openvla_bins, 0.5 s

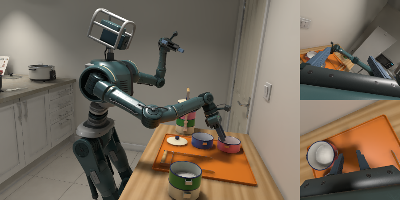R 360 184 1124, 42 91 2, -38 20 -91, 37. L 150 -324 1395, 25 36 -90, -87 -33 -37, 110. Base. Camera 544, 5 -97 -24

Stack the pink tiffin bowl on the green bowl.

162 128 163 127 143 132 86 128 128 128 128 128 128 255 128 128 128
